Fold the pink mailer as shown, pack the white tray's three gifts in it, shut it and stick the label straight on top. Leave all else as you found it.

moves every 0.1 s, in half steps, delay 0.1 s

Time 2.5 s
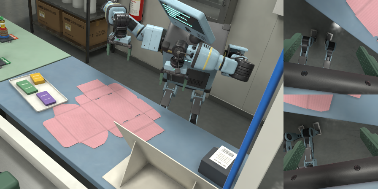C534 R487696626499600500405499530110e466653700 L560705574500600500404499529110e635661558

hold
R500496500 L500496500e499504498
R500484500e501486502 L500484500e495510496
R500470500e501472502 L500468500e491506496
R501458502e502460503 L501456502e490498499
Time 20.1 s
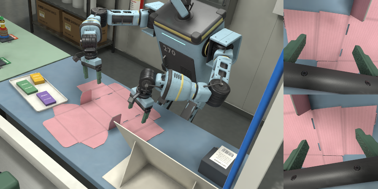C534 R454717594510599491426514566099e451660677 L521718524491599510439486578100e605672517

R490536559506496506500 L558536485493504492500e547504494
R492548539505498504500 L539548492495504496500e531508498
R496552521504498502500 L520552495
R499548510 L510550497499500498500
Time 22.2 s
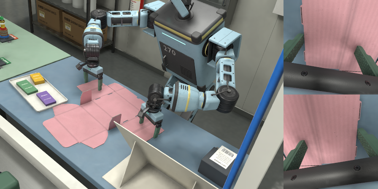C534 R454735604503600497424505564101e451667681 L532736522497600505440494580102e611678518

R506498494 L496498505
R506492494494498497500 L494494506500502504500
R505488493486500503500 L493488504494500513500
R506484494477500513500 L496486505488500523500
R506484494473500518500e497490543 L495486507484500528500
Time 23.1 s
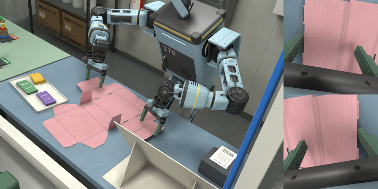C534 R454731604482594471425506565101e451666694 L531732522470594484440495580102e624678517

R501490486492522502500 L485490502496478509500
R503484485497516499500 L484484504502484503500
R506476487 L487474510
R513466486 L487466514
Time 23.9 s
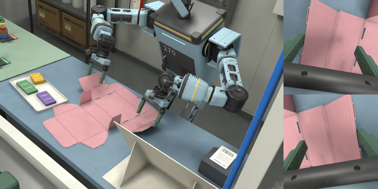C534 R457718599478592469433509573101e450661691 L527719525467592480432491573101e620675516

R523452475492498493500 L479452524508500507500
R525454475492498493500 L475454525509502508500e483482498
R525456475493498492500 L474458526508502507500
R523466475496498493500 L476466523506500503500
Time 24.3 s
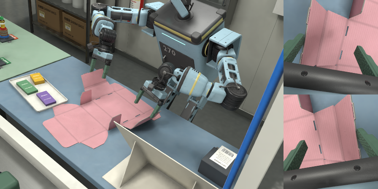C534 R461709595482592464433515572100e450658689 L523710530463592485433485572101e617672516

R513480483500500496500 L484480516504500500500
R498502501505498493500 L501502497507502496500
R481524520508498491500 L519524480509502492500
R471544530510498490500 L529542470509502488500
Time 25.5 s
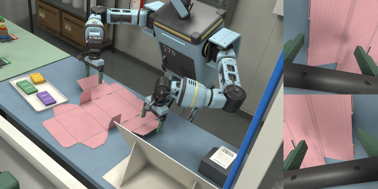C534 R458725609504599489427510568100e451663691 L537726526490599504437491577100e620674516

R580480547510490497500 L552480576503510489500
R587482520508492498500 L526482586502508492500
R586488493e499488462 L497488587
R579498478 L481500580e455506502
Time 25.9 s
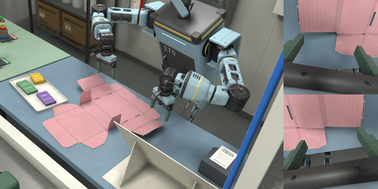C534 R476721614505600495424507564100e450661690 L543722544496600505441493580100e619675516

R564512475 L479514565e455508505
R544530477 L479530544
R526546481 L483546526
R511546487 L485544511
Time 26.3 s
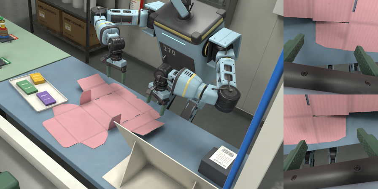C534 R486726610505600495424507564100e451662682 L539727554496600505441493580100e612677517

R504536491 L491536505500502500500
R502520495 L497520502
hold
R500500500
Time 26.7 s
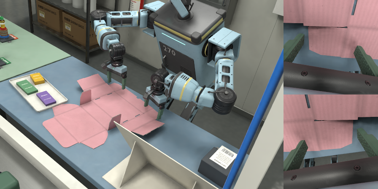C534 R487732608505600495424507564100e452667679 L538733555496600506441493581100e610681518

L500500500
L500502500
R499508498 L498508501
R498516497500498500500 L498514501
R501516497 L497516502
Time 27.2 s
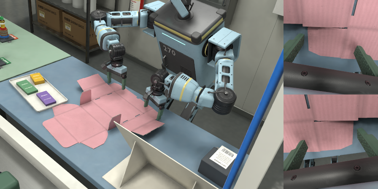C534 R487734607505600495423507564100e452667679 L537735555496600506441493581100e610681519

R502512496 L496512505
R506506494 L493506508
R508506491 L490506510
R508504491 L492506509
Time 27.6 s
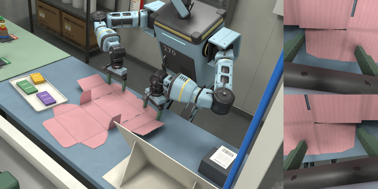C534 R487735607504600496423506564101e452668677 L536736556497600504441495580102e608682519

R508504493498500497500 L494504506504500502500
hold
hold
R506498494 L497500506
R506494494496498498500 L497496506503502505500
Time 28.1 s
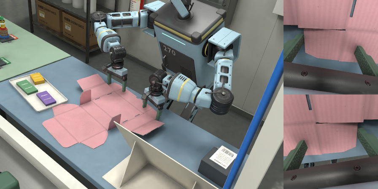C534 R487735607504600497424505564101e452668676 L536736556497600504440495580102e607682519

R506492494487500505500 L494492506496500514500
R507490496477500513500 L494490506488500523500
R507488496472500516500 L495490507484500528500
R506488494473500518500 L495490507484500528500
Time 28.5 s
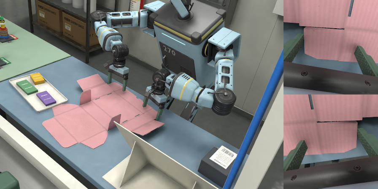C534 R487733606494599485424506564101e451668680 L536734556484599495440494580102e611682519

R508490493473500518500e499500514 L495492507484500528500
R508492493476502514500e500500509 L492492507486498524500
R505492488486512508500 L489492504492488514500
R501492486493522499500 L486492503499478507500e484500500
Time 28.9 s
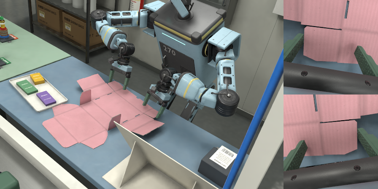C534 R487731606481594472426506567101e451668681 L535732556471594483437495577102e614684519

R503482485493516483500 L487482505517484506500
R506470487489504469500 L489470509533498509500
R510462490486496464500 L491462512537504513500
R512462489485494462494 L489464513539506512493
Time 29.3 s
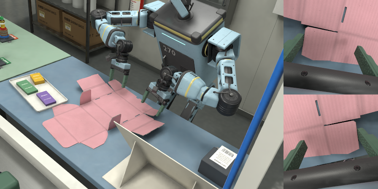C534 R487727604492595469433518572101e451667684 L534728556468595494432482571102e616682518

R514466488485492462500 L487468514539508512500
R511472487488492463487 L486472512535508510485
R511482487498492471500 L487482514528508500500
R513494486507492480483 L486494515520508491483
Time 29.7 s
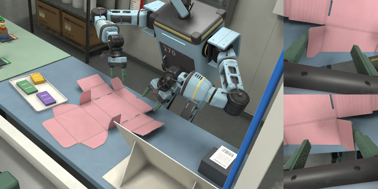C534 R490720601520590462438542566086e451667694 L531721559464590522438458566086e623680518

R517502486511492487500 L487502517514508488500
R517504486508494491481 L488504519508506491480
R520504482506496494500 L484504521504504495500
R522506478502498499485e500498468 L481506523502502499485
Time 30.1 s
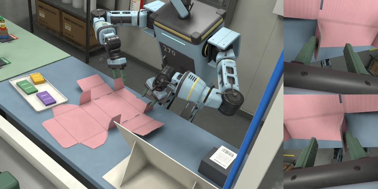C534 R494720598529591469438542566053e451668687 L528721563471591530438458566052e616682518

R524512477500500500500 L479512524
R524518477500500500496 L477518525500500500496
R522526478 L478528522
R519532480 L481534520e482514508
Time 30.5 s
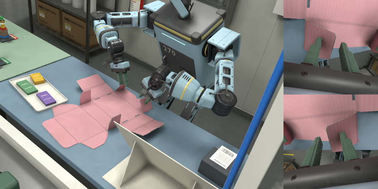C534 R498723593529591470437542566036e451669681 L524724568472591531438458566036e611684519

R514536485 L486536515e485510506
R510534490 L490534510e492514507
R506524494 L494524506
R502512499 L498512501
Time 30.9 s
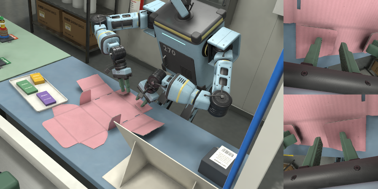C534 R501731590529591470437542566036e453673676 L521731570471591531438458566036e607687521

R500506500
R500502500 L498506501
R500490500 L498494501
R500474500499500498506 L498478501501500502506
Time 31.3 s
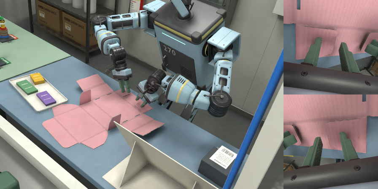C534 R501731590529591470437542566036e453673676 L521732570472591530438458566036e607687521

R499452498 L498454501
R500440500500500500510 L499438503500502500515
R498446501504500502500 L503436498495514496500
R493458504506500506510 L509440492492526493508
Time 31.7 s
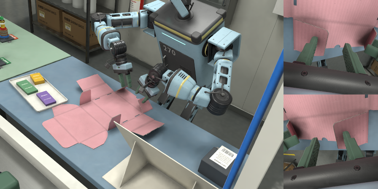C534 R501721590529591469438542566048e452669676 L521721571472591531439459568051e606684520

R490458503509500508500 L512452489490534494500
R486456499511500512509e501456477 L512464489488536495507
R482466485514500513500 L510478490488534495500e482470496
R479482471514500513508 L509488488489534497506e487476498
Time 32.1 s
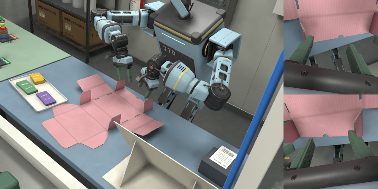C534 R498711590521595478435531569067e453660671 L524712568485595528459468586066e600675519

R476496458514500513500 L508492486490536499500
R475508452514500513508 L509496488490536499506
R475512452512500514500 L508498486488536500500
R476512454512500514505 L508500486488534500506
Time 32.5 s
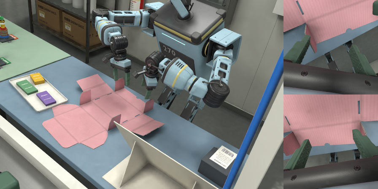C534 R493711580512599488432517572083e457657658 L526710565492597523484476596078e598672519

R479514455511500512500 L509500488488534500500
R482518460510500510504 L506500487489536501506
R484524468508500509500 L506502487489536501500
R487526473507500508504 L506502487488534500506
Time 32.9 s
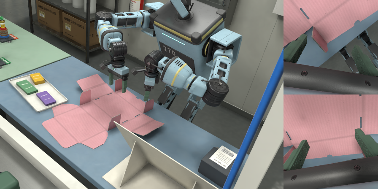C534 R489715571504600496432506573092e462657646 L527711562496599516511484598090e597671519

R489528481506500506500 L506502487488536500500
R491528484503500505500 L506504487491536500506
R493530488502500503500e510508485 L507508489491536500500
R498534492e507510489 L506508487489534501505
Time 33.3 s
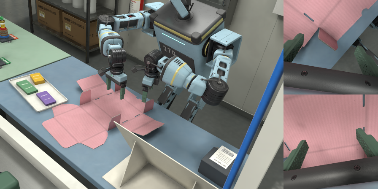C534 R487721568501600500431501573096e466659641 L529712560499600509537492593102e597670519

R498536497501500502500 L505510488489534501500
R499534498 L505512488491536500503
R499530498 L504522491493536499500e502496499
R502526499 L505532493493534499500e504504500
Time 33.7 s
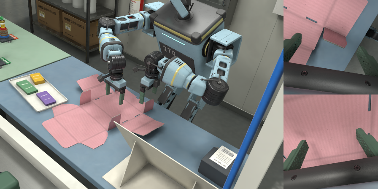C534 R486729567500600500431500573096e467663640 L530715557500600502561498579110e597670519

R502522499 L502538496496528500500e505516502
R500518500 L500536500500520500500e504518502
L500524500500510500500e503510501
hold
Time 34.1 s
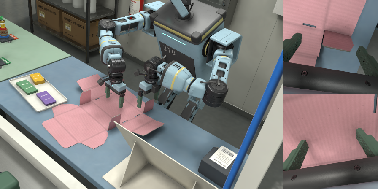C534 R486732567500600500431500573096e467665640 L530721557500600500572500569110e598672519

R500500500
hold
R500504500
R499514498 L499498498
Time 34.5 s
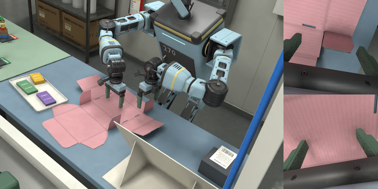C534 R486733567500600500431500573096e467665640 L530722557500600500573500569110e598672519

R497526499 L499496498
R499532498500498500500
R498534501 L499498498
R498536501 L490502490
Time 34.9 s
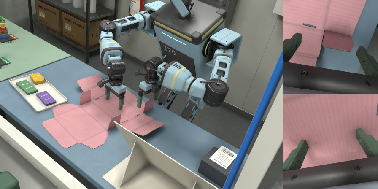C534 R486735567499600500431500573096e468667639 L530721557500600500573501569110e598672519

L480504481
L479498480
L480490481
L476486479
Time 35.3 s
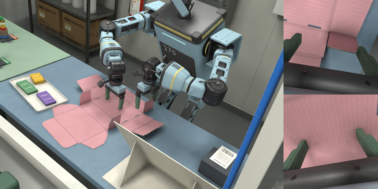C534 R486735567499600500431500573096e468667639 L527720554500600500573500569110e596672519

L470482471
L466484464
L462488462498498501488
L463496463
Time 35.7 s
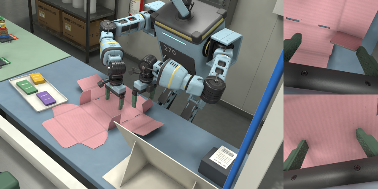C534 R486735567499600500431500573096e468667639 L523716550501600501573498569110e594670520

L466502464498500504482
L467512466
L467518466497500502489
L471522468
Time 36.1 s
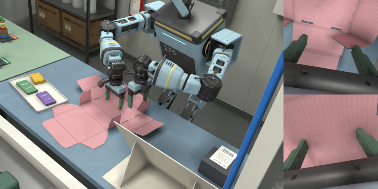C534 R486735567499600500431500573096e468667639 L516715544501600502573498569082e590668521

L473524472497500502494
L476526474
L480528477
L485526481
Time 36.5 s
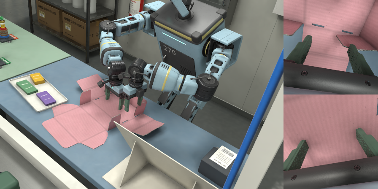C534 R486735567499600500431500573096e468667639 L510718538501600501572499569072e586670523

L489520488498500501505
L494496494e501488497
L495470496498500501527
L484460484
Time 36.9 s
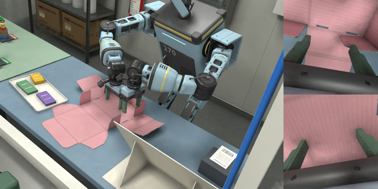C534 R486735567499600500431500573096e468667639 L509717537501600500572499569084e585669523

L468468468500500500516
L452492452500500500500
L441512444500500500503
L449528451
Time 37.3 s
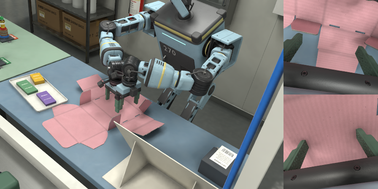C534 R486735567499600500431499573096e468667639 L500713528500600500572499569110e577665527

L463538463
L480542481
L492538493
L498522497
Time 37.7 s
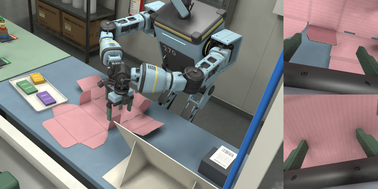C534 R486735567499600500431500573096e468667639 L495720524500600500572499569110e572668531

hold
L498504497
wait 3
L497504495
L494506494
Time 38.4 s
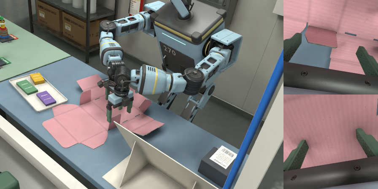C534 R486735567499600500431500573096e468667639 L496721524500600500572500569110e572668531

L495506496
hold
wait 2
L495502496
hold
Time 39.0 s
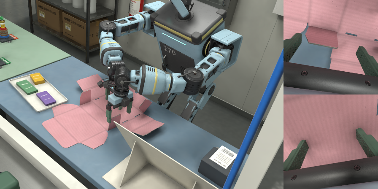C534 R486735567499600500431500573096e468667639 L495721524500600500572500569110e572668531

L502502503
L511504512
L517500513e523496484
L514494513
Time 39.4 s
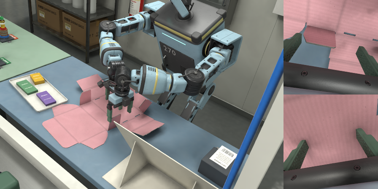C534 R486735567499600500431500573096e468667639 L497721525500600500572500569110e575668529

L517490518
L523486524
L529486527
L534490531508502493500
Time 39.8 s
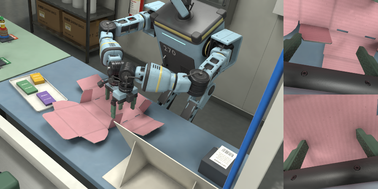C534 R486735567499600500431500573096e468667639 L501716529499600499572502569110e580667526

L537494537513502486500
L537498537517500481500
L536502535520500479500
L534506531522500478500
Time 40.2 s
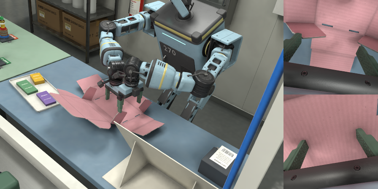C534 R486735567499600500431500573096e468667639 L509712536505600505572493569110e582666525

L531512531519500480500e498504501
L530516529515500482500e502498499
L525520523511502487500e505498497
L519522517e507500496
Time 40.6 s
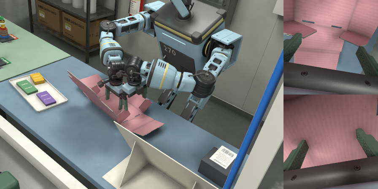C534 R486735567499600500431500573096e468667639 L515712543515598515571479567109e583666524

L515528514500500500500e518504492
L510530510493500508500
L507528505493500508500
L502524499498500504500
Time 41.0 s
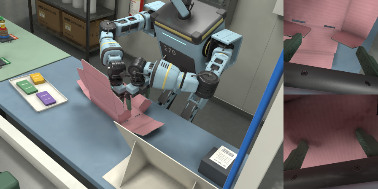C534 R486735567499600500431500573096e468667639 L518715545512599511571484568109e587666522

L494518494501500497500
L490516490505500493492
L485516486507500492500
L484518484508500493477
